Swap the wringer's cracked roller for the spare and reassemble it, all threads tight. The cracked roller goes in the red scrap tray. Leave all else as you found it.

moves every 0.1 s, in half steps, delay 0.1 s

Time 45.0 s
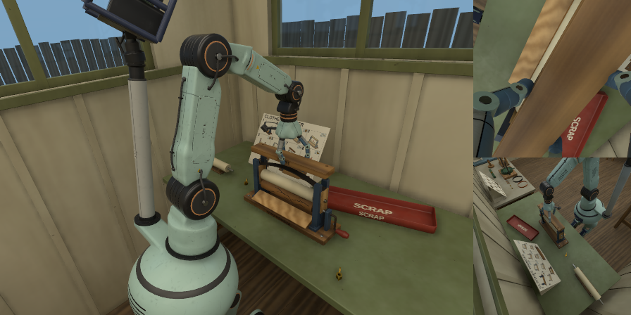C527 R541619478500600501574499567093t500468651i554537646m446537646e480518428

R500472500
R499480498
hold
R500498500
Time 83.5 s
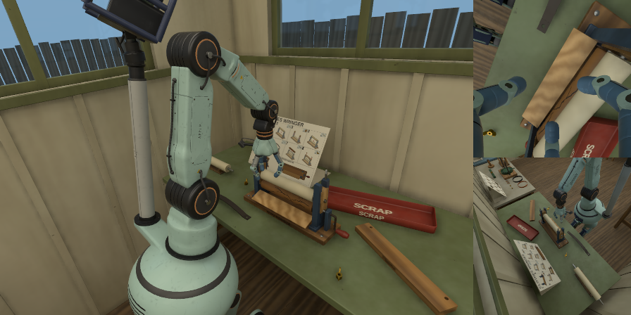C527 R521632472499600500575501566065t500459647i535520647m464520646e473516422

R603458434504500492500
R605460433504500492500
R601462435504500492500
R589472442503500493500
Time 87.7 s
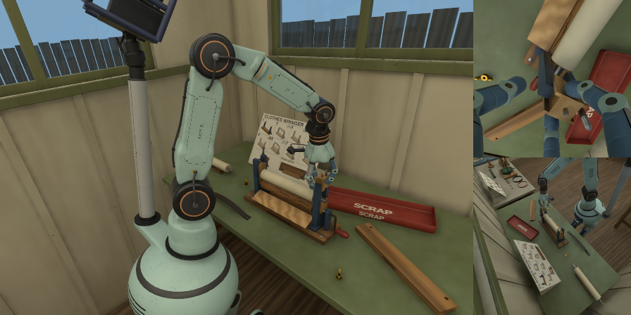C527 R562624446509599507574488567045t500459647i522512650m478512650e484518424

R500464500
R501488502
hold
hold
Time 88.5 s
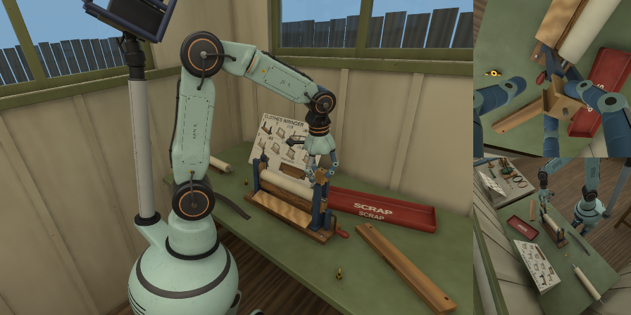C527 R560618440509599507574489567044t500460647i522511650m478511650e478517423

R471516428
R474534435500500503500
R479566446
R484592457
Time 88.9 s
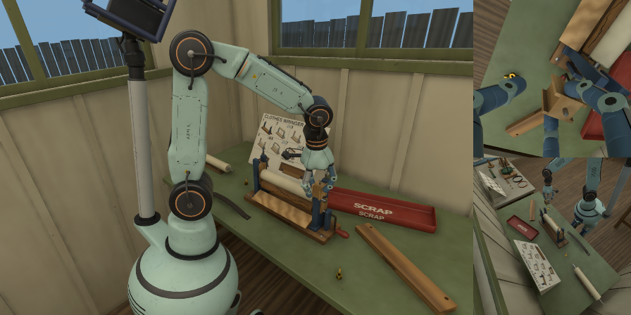C527 R554626424508599508574489567044t500460647i522511650m478511650e475516421

R485606462
R484612460
R489608471
R494604485
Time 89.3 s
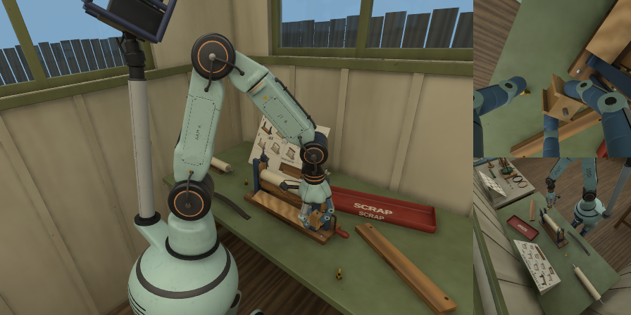C527 R551646417507599507574490567044t500460647i522511650m478511650e486519421

R498606494
R502600499
R500584500
R498564501
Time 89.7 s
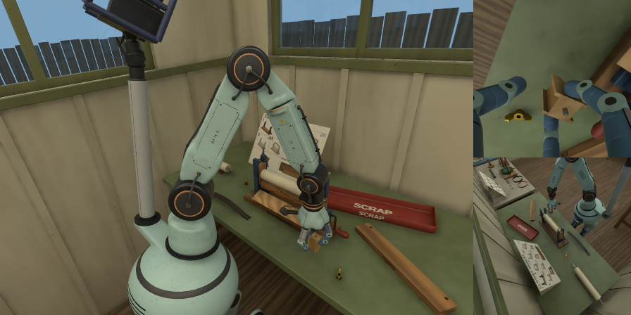C527 R551668415507600507574490567044t500460647i522511650m478511650e505527420

R501540502
R501524502
hold
hold
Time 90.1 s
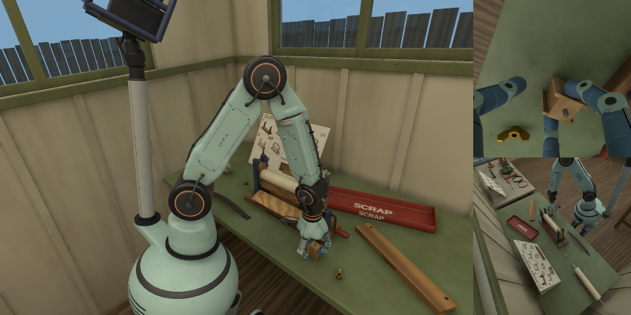C527 R550676415507600506574490567044t500460647i522511650m478511650e515533420

R500502500
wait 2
Ri496499499m504499499
Ri499500500m501500500
Rt500499500i501501500m499501500
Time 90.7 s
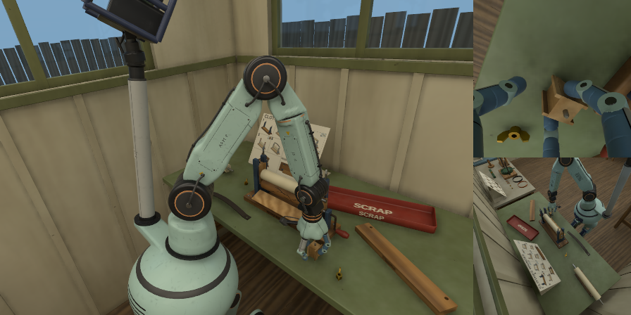C527 R550676415508599506574490567044t500460647i523511650m478511650e515533420

R500498500t500496500i503502500m497502500
R500482500t500494500i504503499m496503499
R500462500t500490500i517511497m483511497
R498440501t500495500i513509497m487509497
R495428506t500501500i509506498m491506498
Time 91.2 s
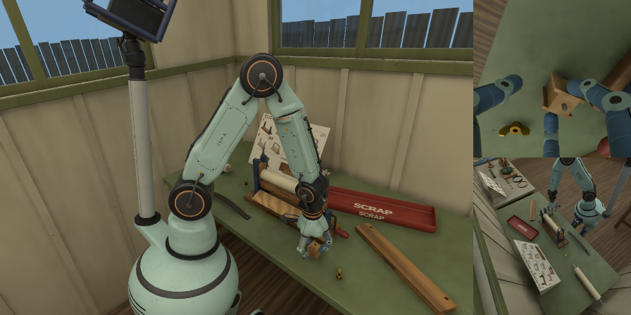C527 R551672415508599507574490567056t500454647i528514649m473515649e511530420

R484430529t500507500i502502499m498502499
R473440556t500508500i499500499
R466446580i499500500m501500500
R458446596i499500500
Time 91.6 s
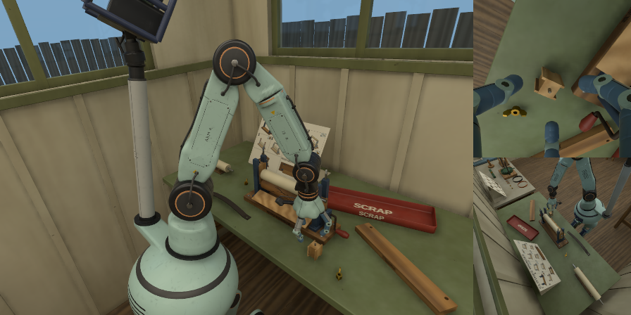C527 R546656424508599507574490567067t500458647i536520647m464521647e491520423

R454444601
R454442604
R453442607
R455442606501500502500
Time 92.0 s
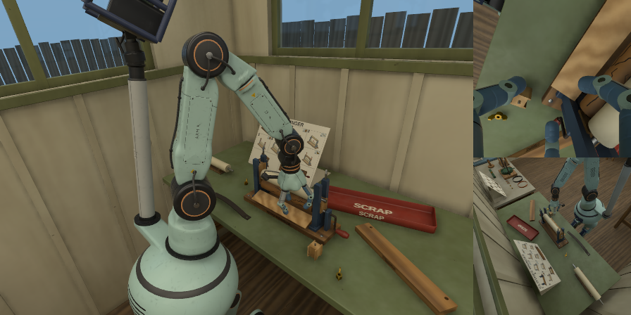C527 R536644446509599506574489567066t500459647i535520647m465520647e474516422

R455442606
R455442606
R453442607
R454442608
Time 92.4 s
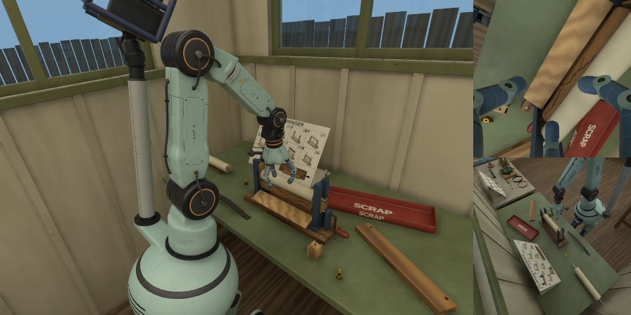C527 R528633466509599506574490567066t500459647i535520647m465520647e470515419

R455444606
R455446603
R460464592
R468486579
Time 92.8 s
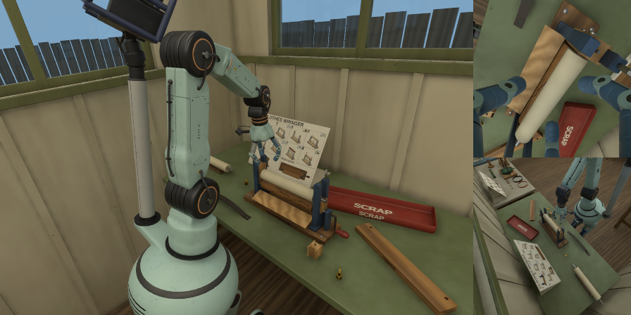C527 R516619490509599507574489567066t500459647i535520647m465521647e472516421

R475522562
R483556542503500500500
R492576520
R497580507
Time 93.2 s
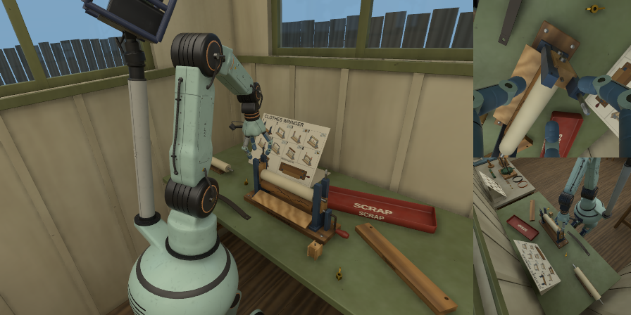C527 R512624501508599507574489566066t500459647i535520647m465521647e476517428

R500568500
R500548500
R500526500
hold
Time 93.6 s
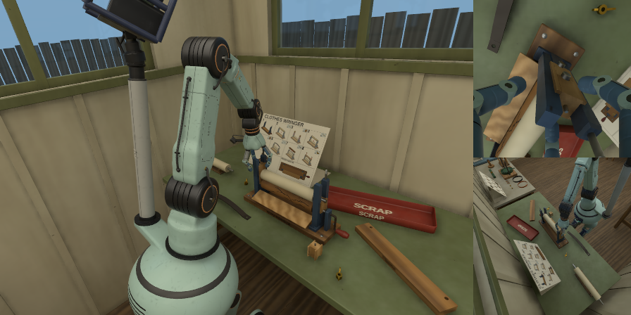C527 R511639502508599507574489566066t500459647i535520647m465521647e479520436

hold
hold
Ri497498501m503498501
hold
Ri497498501m503498501
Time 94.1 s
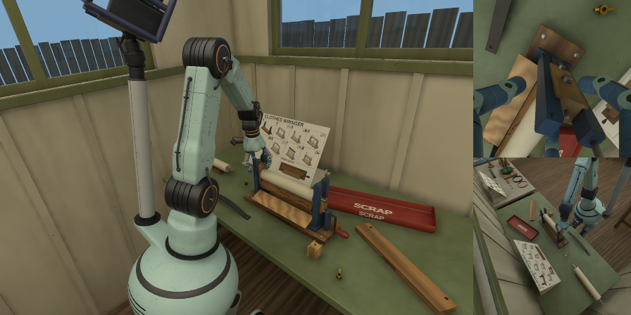C527 R511640502508599508574489566065t500459647i535520647m465520647e480520436

Ri497498501m503498501
Ri497498501m503498501
Ri496498501m504498501
hold
